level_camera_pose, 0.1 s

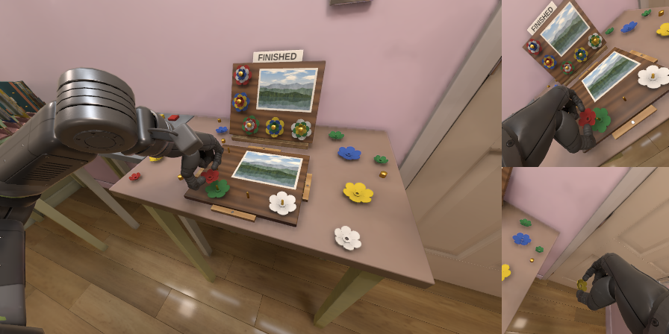R 362 145 167, 0 100 0, 52 0 85, 10, tips 15 30 124, 15 66 125, 7 44 70, -10 41 63, -21 40 57. L -118 268 277, 0 100 0, -44 0 -90, 16, tips 16 -24 107, 17 -66 108, 6 -43 73, -9 -40 65, -22 -39 59. Base. Head 20 26. Camera 1171, -7 67 74, 99 10 0
R590536292500600500552500585010t500500500i500500500m500500500r500500500l500500500 L470567319500600500456500410016t500500500i500500500m500500500r500500500l500500500 B500500500 E500500

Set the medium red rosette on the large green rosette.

R590536292500600500552500585009t500502499i500499500 L471568319500600500456500410015t501500500r500500499 E499500
